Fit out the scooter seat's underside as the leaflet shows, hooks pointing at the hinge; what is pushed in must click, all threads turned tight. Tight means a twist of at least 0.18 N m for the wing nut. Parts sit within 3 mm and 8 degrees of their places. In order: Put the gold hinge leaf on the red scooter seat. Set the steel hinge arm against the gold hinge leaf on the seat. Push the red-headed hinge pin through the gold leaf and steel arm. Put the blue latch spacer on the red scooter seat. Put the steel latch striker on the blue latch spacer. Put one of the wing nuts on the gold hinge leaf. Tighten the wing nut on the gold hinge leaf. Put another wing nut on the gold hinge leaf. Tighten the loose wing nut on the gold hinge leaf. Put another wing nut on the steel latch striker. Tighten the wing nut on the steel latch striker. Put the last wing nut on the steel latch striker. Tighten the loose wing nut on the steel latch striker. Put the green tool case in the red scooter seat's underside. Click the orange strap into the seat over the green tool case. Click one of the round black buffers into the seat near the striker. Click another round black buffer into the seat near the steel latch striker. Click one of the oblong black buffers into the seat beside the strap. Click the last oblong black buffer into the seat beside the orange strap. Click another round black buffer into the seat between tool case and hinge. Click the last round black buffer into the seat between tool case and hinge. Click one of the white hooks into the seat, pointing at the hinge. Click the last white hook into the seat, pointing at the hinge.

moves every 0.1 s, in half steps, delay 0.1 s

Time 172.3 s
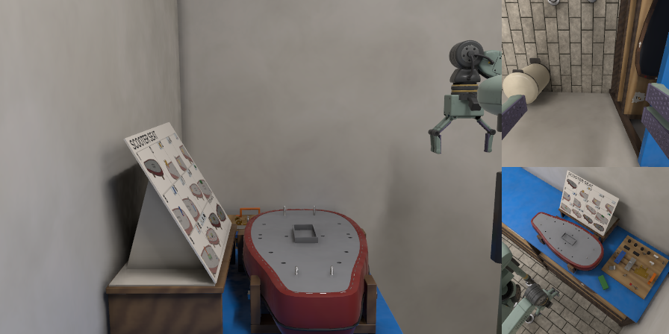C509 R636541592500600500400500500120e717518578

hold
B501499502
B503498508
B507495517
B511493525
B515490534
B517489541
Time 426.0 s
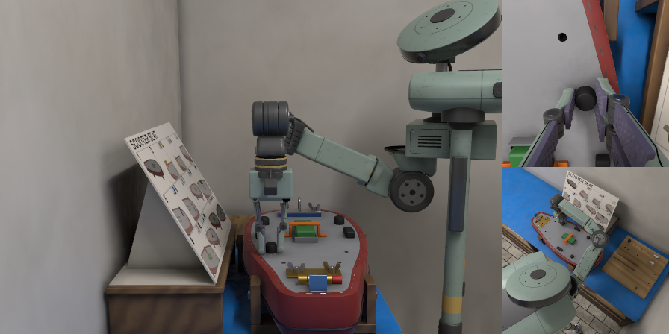C509 R511574509499600500400499504022e521528598

R498528501
R498532501
R500536500
R498502499500500500500
hold
hold
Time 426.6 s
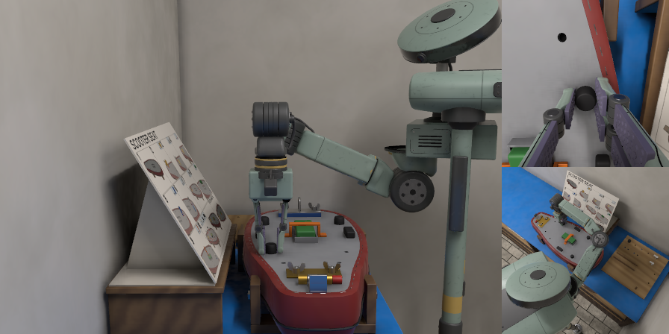C509 R511574509499600500400499504022e521528598

hold
hold
R500502500500500500500
hold
hold
R500500500
hold
R500498500
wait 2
R500498500500500500512
hold
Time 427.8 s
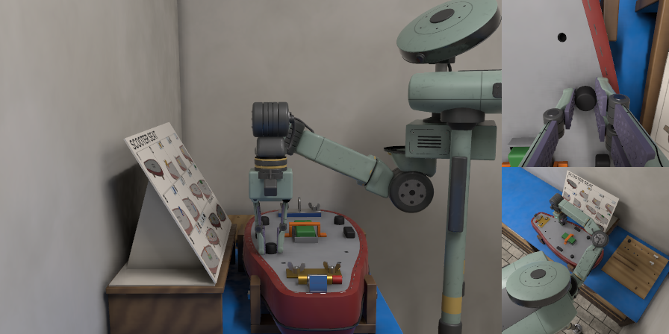C509 R511574509499600500400499504022e521528598

hold
hold
R499494502
R498472507
R491454521
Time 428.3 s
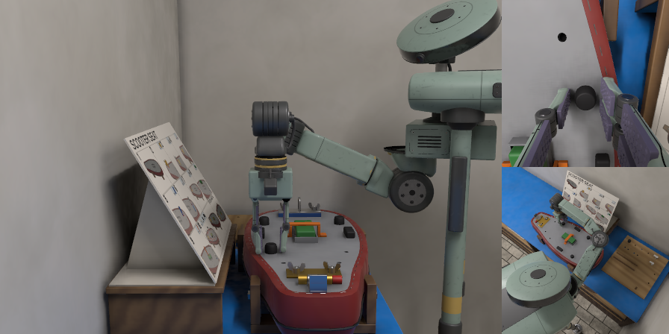C509 R511574509499600500400499504034e522528598

R479458553
R467474587
R464484607
R469486608
R475486608
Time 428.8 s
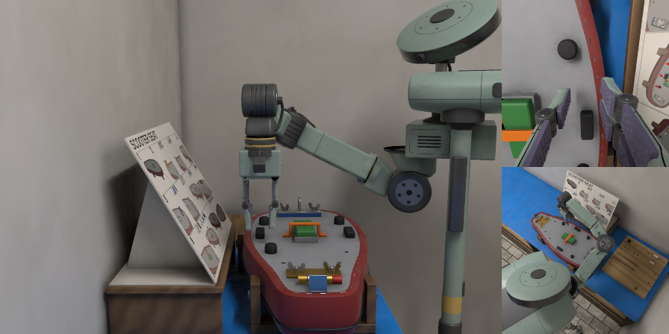C509 R505565525499600500400499504034e524525611

R480486611
R484486612
R489486613501498498500
R492486610
R490486612
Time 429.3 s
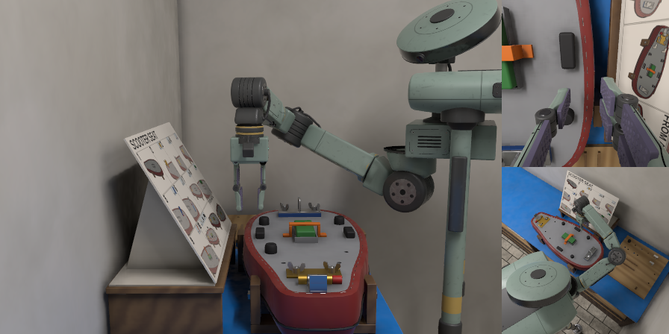C509 R500562553499600499400499504034e531527634

R489486608
R484486610
R475486610
R466490606e548490547
R456500599e541490537
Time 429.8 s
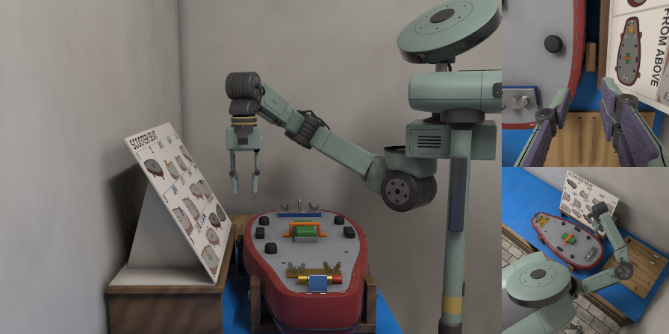C509 R496558582500600499400500503034e542530652

R447514591
R439534580
R437550573
R434562565e501518510
R433570559e502512506
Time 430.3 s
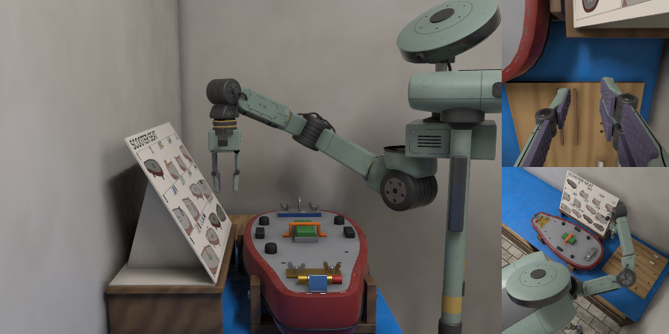C509 R483563604501600500400501503034e547534659

R435576552
R438580546
R437582544501498502500
R438578541
R449564534
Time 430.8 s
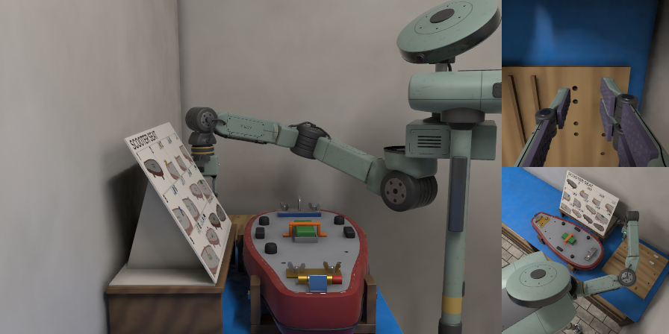C509 R466582618501600500400501503034e544541660

R462548522
R480522510
hold
hold
R499500498
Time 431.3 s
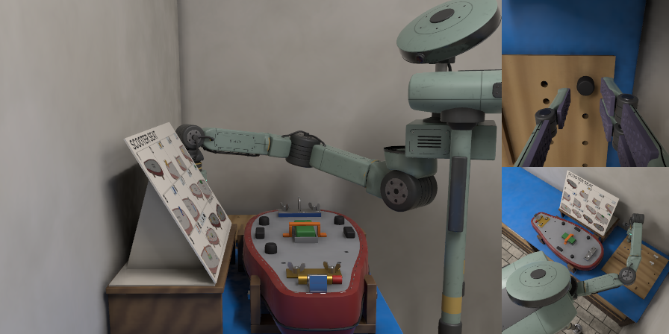C509 R458593624500600500400500502034e540546658

R499504498
R499516498
R500530500
R500536500
R500534500
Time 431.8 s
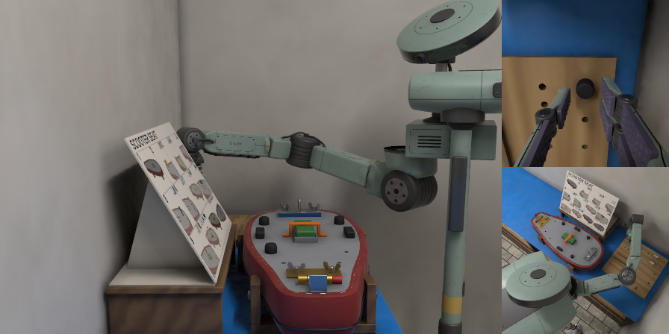C509 R458595623500600500400500502034e540547659

R500526500
R500518500
hold
hold
R500500500501500502476
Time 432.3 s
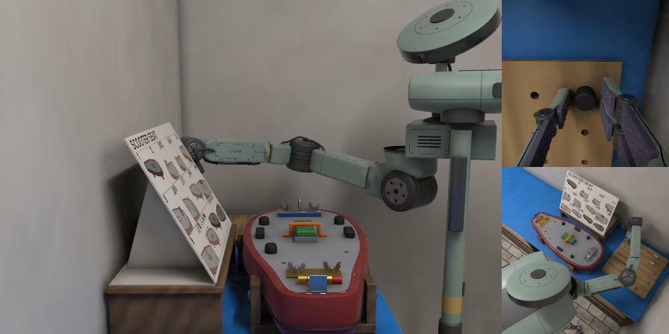C509 R458602623500600500400500502034e540550660

hold
hold
hold
hold
hold
